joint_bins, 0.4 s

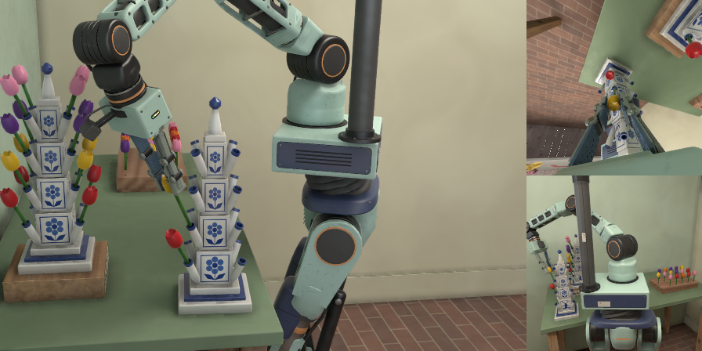R joints -48 54 33 66 -19 94 17, 231 453 272, -22 -41 -88, 88 -47 0, 24. Torso joints 424. Base. Camera -147 1579 643, 17 -94 -29, -98 -19 3

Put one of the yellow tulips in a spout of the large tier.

132 127 128 147 128 111 129 0 128 128 128 128
